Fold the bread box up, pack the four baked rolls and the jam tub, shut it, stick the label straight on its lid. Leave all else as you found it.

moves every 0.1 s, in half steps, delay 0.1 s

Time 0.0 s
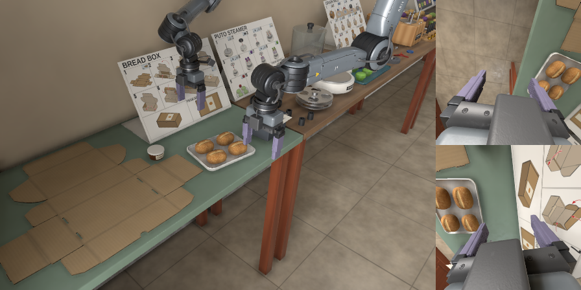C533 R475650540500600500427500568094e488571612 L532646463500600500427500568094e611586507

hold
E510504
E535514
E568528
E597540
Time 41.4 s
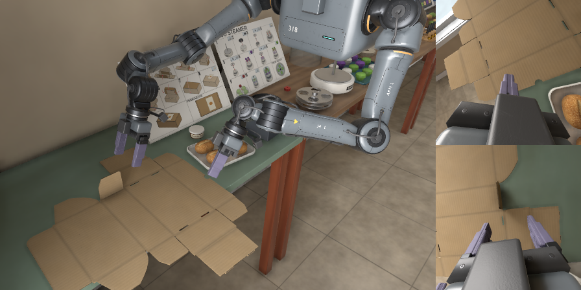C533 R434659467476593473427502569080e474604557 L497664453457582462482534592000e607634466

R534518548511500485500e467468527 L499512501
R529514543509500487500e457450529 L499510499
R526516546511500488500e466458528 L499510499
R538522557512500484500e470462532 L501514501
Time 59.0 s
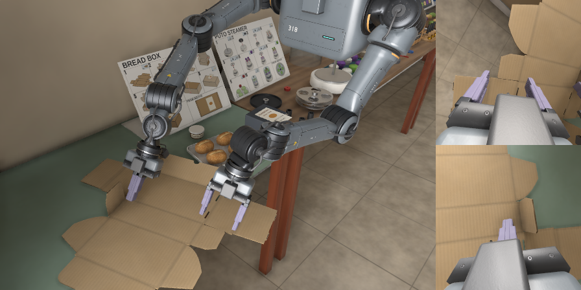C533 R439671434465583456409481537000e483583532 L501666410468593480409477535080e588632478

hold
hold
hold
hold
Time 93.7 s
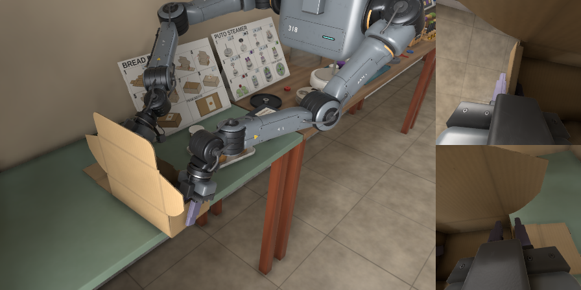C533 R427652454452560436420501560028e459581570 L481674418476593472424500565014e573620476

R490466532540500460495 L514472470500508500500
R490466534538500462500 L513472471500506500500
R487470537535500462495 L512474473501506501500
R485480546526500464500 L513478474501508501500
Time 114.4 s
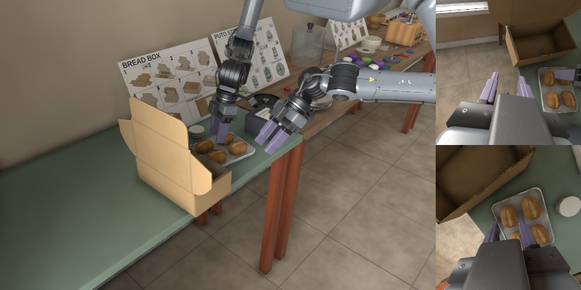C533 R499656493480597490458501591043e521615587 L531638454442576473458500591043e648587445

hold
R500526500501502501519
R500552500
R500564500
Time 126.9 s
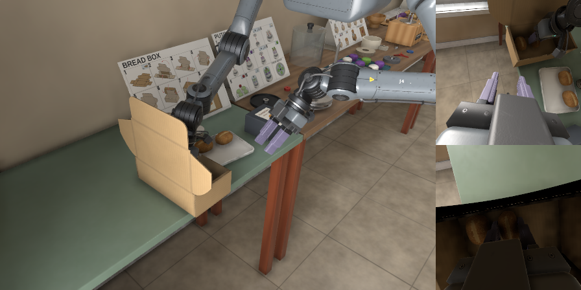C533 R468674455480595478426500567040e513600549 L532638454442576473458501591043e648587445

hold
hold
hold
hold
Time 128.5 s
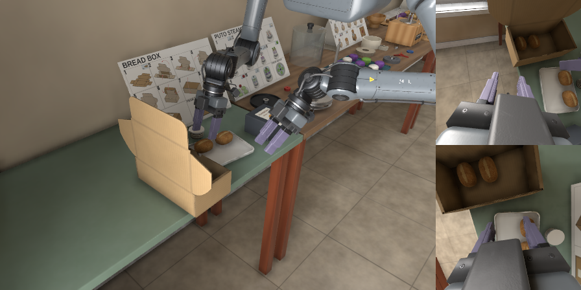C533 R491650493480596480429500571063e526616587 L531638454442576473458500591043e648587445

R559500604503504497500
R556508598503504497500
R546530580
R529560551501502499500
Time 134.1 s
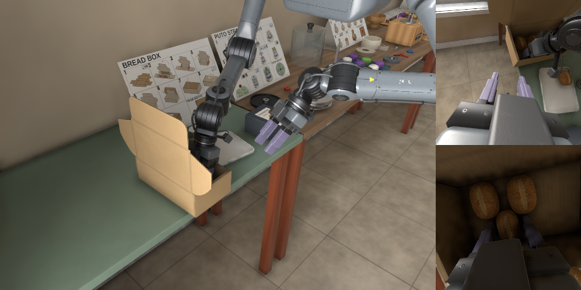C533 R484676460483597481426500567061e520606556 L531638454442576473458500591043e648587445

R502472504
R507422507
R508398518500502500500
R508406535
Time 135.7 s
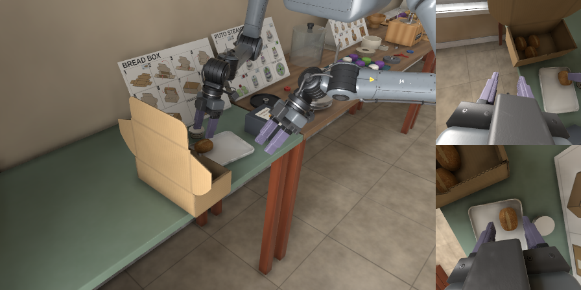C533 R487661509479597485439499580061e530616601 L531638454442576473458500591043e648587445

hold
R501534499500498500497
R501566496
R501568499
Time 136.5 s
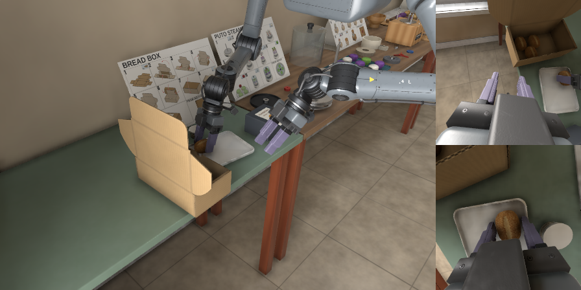C533 R487675508479597485439499579055e529616601 L531638454442576473458500591043e648587445

R500498500499500499497
hold
R500500500500500500497
hold
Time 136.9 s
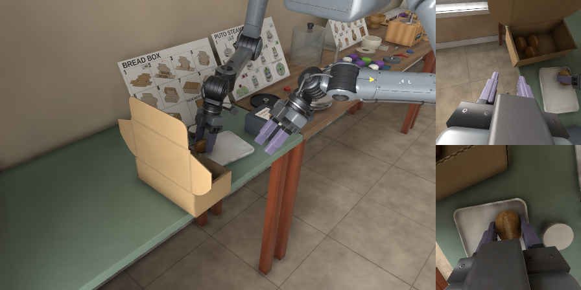C533 R487675508479597484439500579050e530616602 L531638454442576473458500591043e648587445

R500500500500500500497
hold
R500500500500500500497
R500486500500500500497
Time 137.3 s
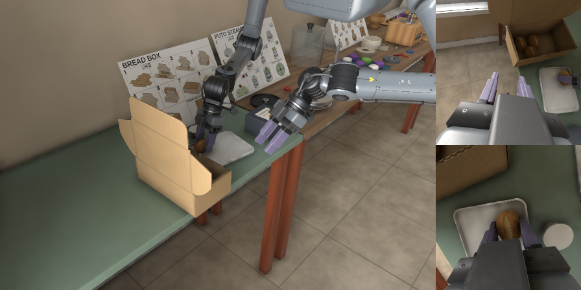C533 R487675508479597484439500579048e530616602 L531638454442576473458500591043e648587445

R500458500500500500497
R500438500500500500497
R500434500500500500497
R500450500500500500497
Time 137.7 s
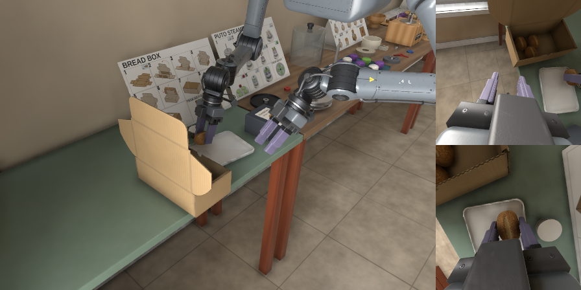C533 R487666508479597484439500579045e530616602 L531638454442576473458500591043e648587445

R499476499501500499497
R499494499501500499497
R501500499500500500497
R500500500501500501497
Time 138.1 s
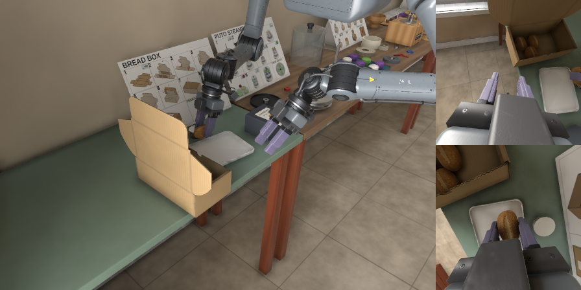C533 R487661508480597485439500579043e531616601 L531638454442576473458500591043e648587445

R499500501501500501497
R500500500500500500497
R494482483499500499497
R478450453500498500500
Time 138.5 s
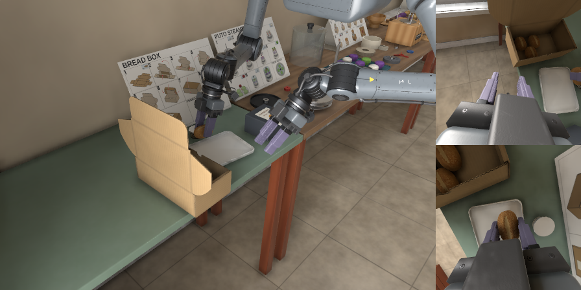C533 R487660508480597485439499579042e530616601 L531638454442576473458500591043e648587445

R463440422500494500497
R455456407500490500500
R455480404500486500497
R455496401500482500500
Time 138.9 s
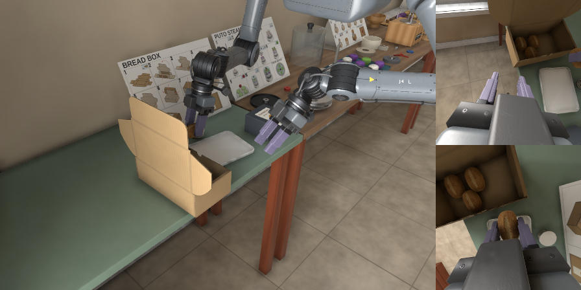C533 R479650491481597484434499575041e525615584 L531638454442576473458501591043e648587445

R458518412500482500500
R468544435499488501497
R483572462499492501500
R494594486
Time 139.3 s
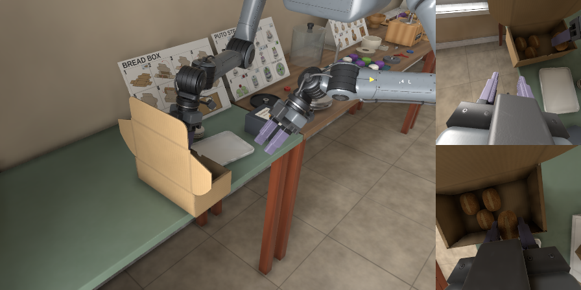C533 R471656474482597482427499568040e519610566 L531638454442576473458501591043e648587445

R499592499
R499574504
R499548504499500501520
R500522503
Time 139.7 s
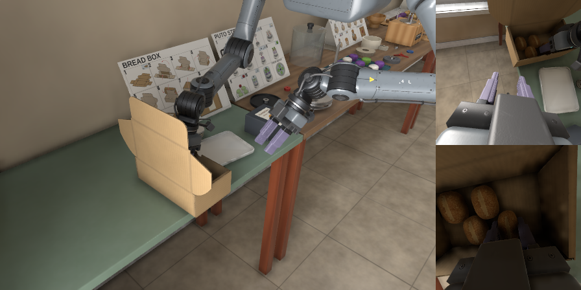C533 R470674473482597482426499567040e518609564 L531638454442576473458500591043e648587445

hold
R500500500
hold
hold
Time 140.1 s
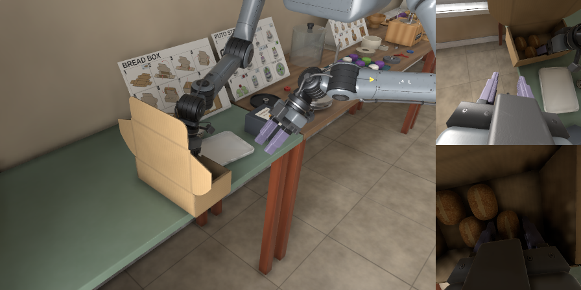C533 R470676473482597481426499567060e518609565 L531638454442576473458500591043e648587445

R503470503
R507420507
R518396516500500500517
R534400526
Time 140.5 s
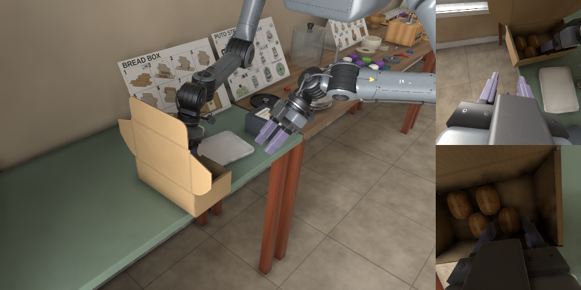C533 R472664474482596481426499567060e518610566 L531638454442576473458500591043e648587445

R548426539501504499500
R560456556503512497500
R552484570501524496500
R533502579501538496500
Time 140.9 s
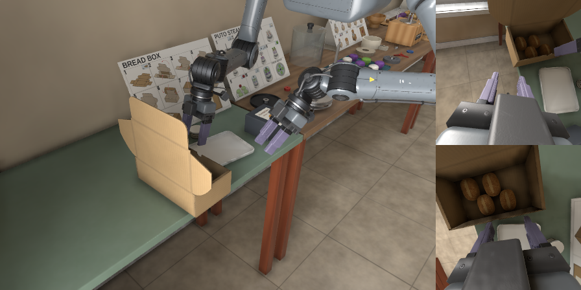C533 R482650484482597482430500572074e523614575 L531638454442576473458500591043e648587445

R510514583503550494500
R495520585501558493500
R489522585501562493500
R488522587504564493500
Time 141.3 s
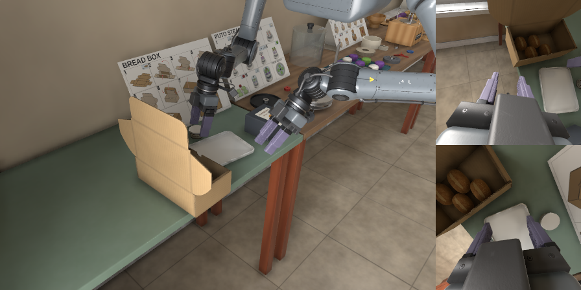C533 R484653502481598490464502593077e524616590 L531638454442576473458500591043e648587445

R486522585504564493500
R485522584501564493500
R488524587501564493500
R488522587503564494500
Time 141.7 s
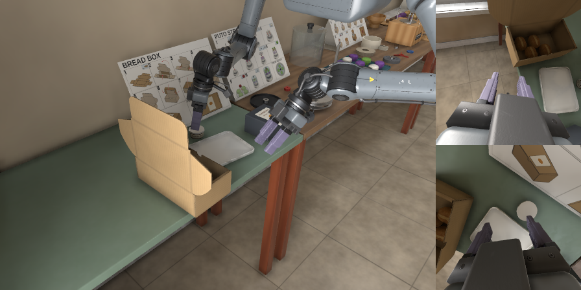C533 R481658522484599501513502599077e524615602 L531638454442576473458500591043e648587445

R491516565504548496500
R495508528501522499500
R499502504500504500500
hold
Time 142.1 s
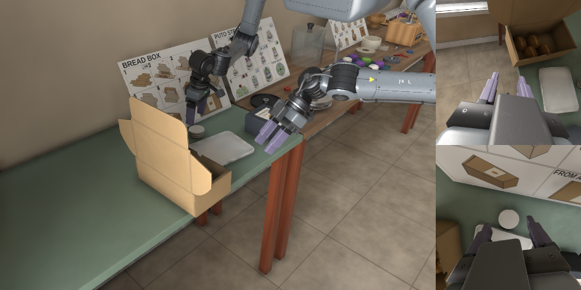C533 R479661533487599506540500592077e526614609 L531638454442576473458500591043e648587445

R500500500
R501520499501500501500
R501556499505500507500
R503574500503500508500
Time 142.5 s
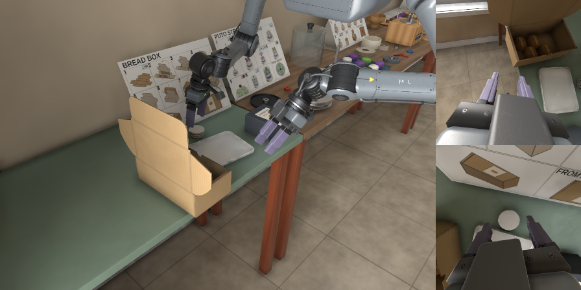C533 R479664532486599507540499592077e526614609 L531638454442576473458500591043e648587445

R501568501
R503546500
R501520499
hold
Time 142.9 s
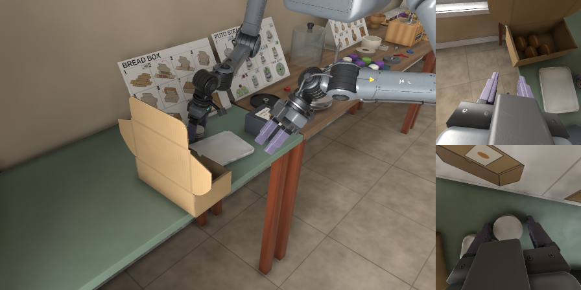C533 R480677532484598508540500592077e529615608 L532638454442576473458500591043e648587445

hold
R500500500500500500497
R500500500
hold
hold
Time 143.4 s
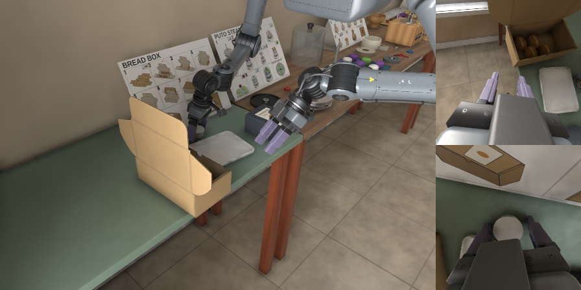C533 R480677533483598508540500592077e529615607 L531638454442576473458500591043e648587445

R500500500500500500497
hold
R500500500500500500497
hold
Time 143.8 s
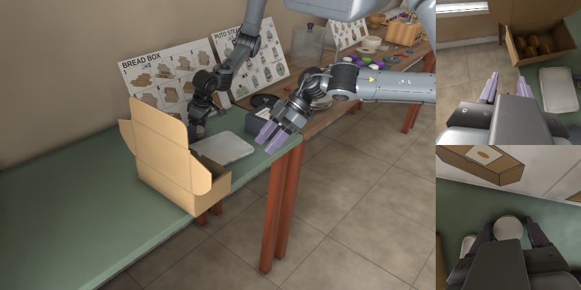C533 R480677533483598508540500592071e529615608 L531638454442576473458500591043e648587445

R500500500500500500497
hold
R500500500500500500497
hold
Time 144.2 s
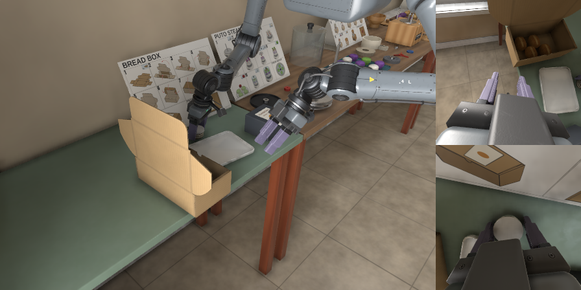C533 R480677533483598508540500592065e529615608 L531638454442576473458500591043e648587445

R500500500500500500497
hold
R500500500500500500497
hold
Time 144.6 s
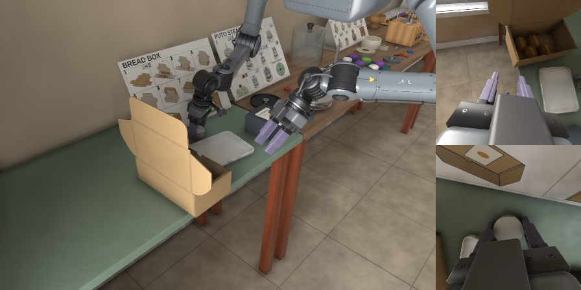C533 R480677533483598508540500592059e529615608 L531638454442576473458500591043e648587445

R500500500500500500497
hold
R500482500500500500497
R500454500
R499434499
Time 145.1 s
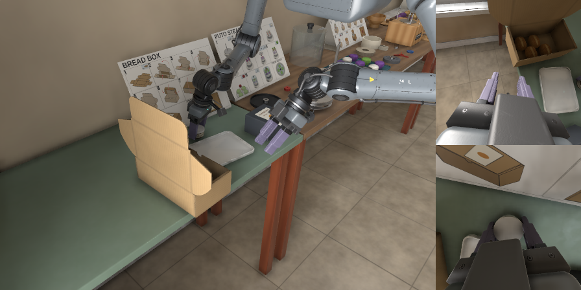C533 R480675533484598508540500592056e528615608 L531638454442576473458500591043e648587445

R497426500e475492512
R500444500
R500476500
R500496500
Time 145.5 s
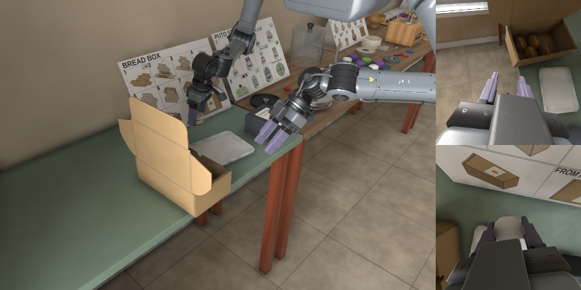C533 R480661532483598507540500592056e523613611 L531638454441576473458500591043e648587445

hold
hold
R487466467500496500496
R475436433500490500500
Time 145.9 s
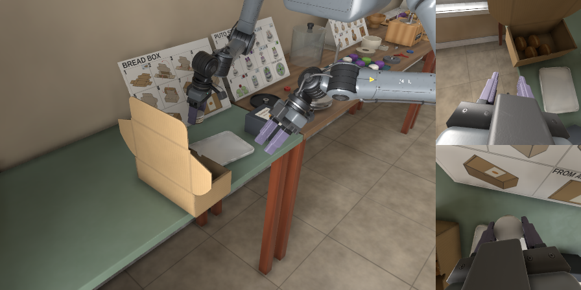C533 R480660532484598508540499592056e523613610 L531638454442576473458500591043e648587445

R466444414500474500500
R465468411500460500500
R467486409500450500500
R465496408500442500500
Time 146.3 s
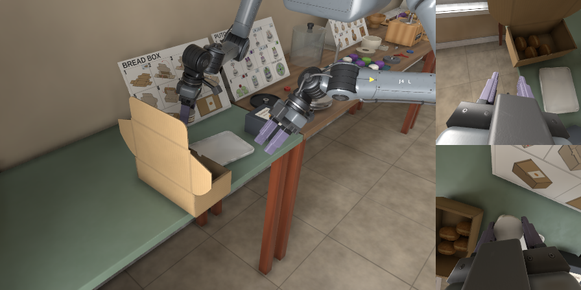C533 R472650513482598504518499598056e516614594 L531638454442576473458501591043e648587445

R464500404499438501500
R465500405499438501500
R464500407500440500500
R465500405499440499500
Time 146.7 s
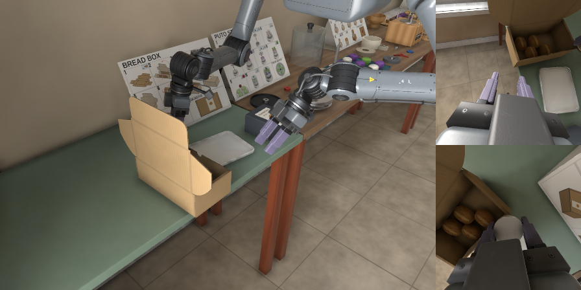C533 R464650492482598496471499596056e516612576 L531638454442576473458501591043e648587445

R467500406497440500500
R468508413499442501500
R475532433499456501500
R483560454499470499500
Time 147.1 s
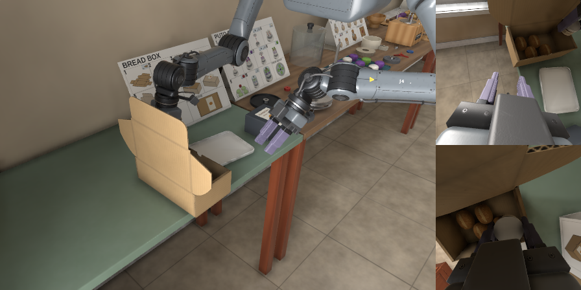C533 R457651472486598489433499574056e512605557 L531638454442576473458501591043e648587445

R492586479499484499500
R497596494
R499584501499500501500
R497564503499500501510
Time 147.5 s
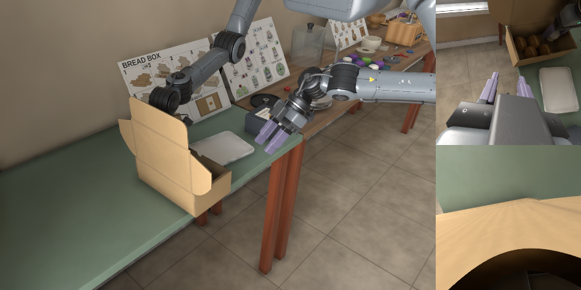C533 R456670468488599487425500567056e509600551 L531638454442576473458501591043e648587445

R497534503499502501508
R500512503
hold
hold
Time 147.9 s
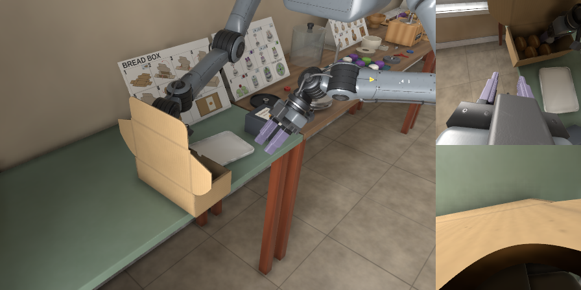C533 R456676468488598487426500567066e508599550 L531638454442576473458500591043e648587445

hold
hold
hold
R503452503
R505404507500498500469 L499500499500502500490
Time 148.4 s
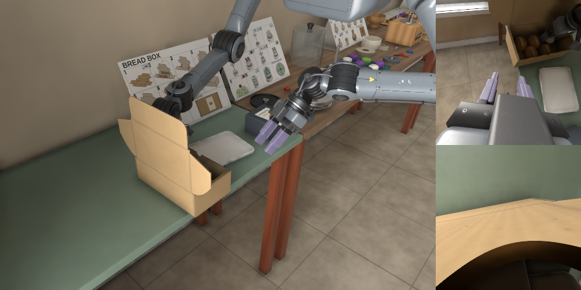C533 R456676468488598487426500567064e508599550 L531638454442576473458500591043e648587445

R502394513501494501500 L494496492501506499500
R498408520503488503500 L485492478501514499500
R487430532503476506500 L469484457501530501500
R479450543503464508500 L460478441501544501500
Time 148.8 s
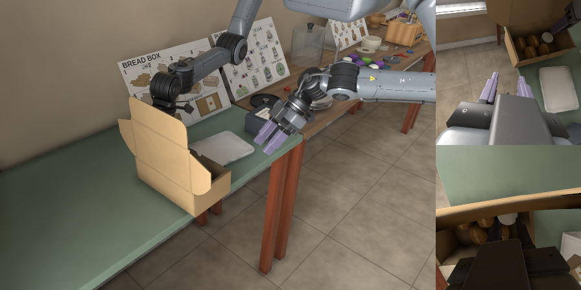C533 R456655471487598487423498563033e511603555 L530637452441577476463500593043e647586443

R475462550503456511500 L453474430503554500500
R474466552503452511500 L449472423501558499500
R472470553503452511500 L449470420501558499500
R472472553505454513500 L450468424503558500500
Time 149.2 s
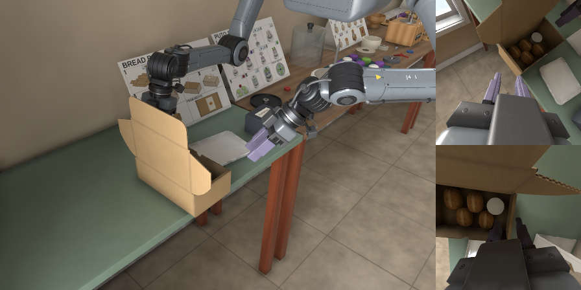C533 R451646481484597484407491536033e512606562 L520632437436577501501499600033e639579436

R476474549503458511500 L455472431503554500500e401442466
R478476545503460508500 L459476438503548500500e393424469
R482478535503464508500 L467480445503542500500e393420480
R482480522503468506500 L473484456501532499500e398428493
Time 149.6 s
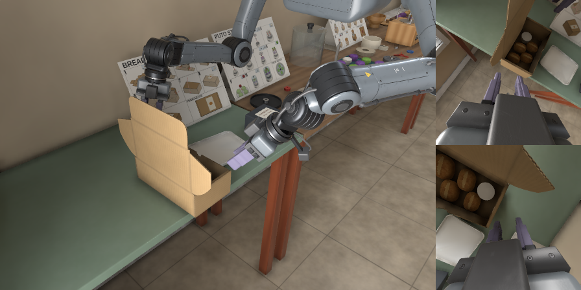C533 R446640492482596480402482503033e515608564 L510626421443577529542497591033e617566429

R484484515504470501500 L477492465501526499500e394436508
R482480505503470500500 L479496470501524499500e384436526
R477476490504466496500 L479500475500518500500e390452537
R475474474505462491500 L481504482500512500500e400472549
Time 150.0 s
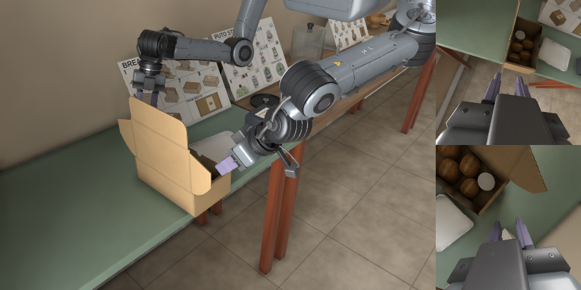C533 R442635496484596478405480478033e516607559 L504623413451576543562495579033e593551431

R470470456507456487500 L484508491499508499500e427490544
R465468438509452481500 L485512502497504500500e461504527
R468466432509454481500 L486520509
R474468443508462486500 L489520509
